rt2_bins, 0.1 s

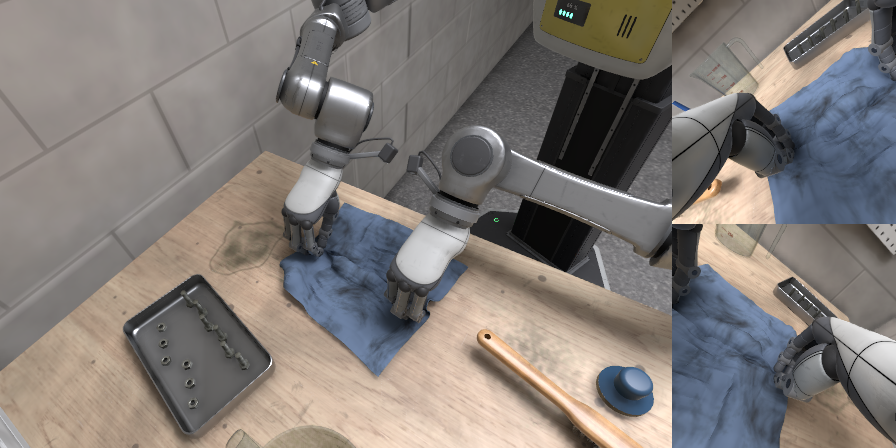R 739 -18 914, 5 1 -100, 95 30 6, 0, tips 18 47 131, 24 61 134, 6 62 134, -11 60 131. L 686 158 914, 6 2 -100, -95 -29 -6, 0, tips 18 -47 131, 24 -59 134, 6 -61 134, -11 -60 131. Camera 908 390 1450, -30 -60 -74, -83 54 -10

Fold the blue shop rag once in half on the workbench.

0 128 128 128 128 128 128 255 128 128 128 128 128 128 128 127 128 128 128 128 128 128 128 128 128 128 255 128 127 128 128 128 128 128 128 128 128 128 128
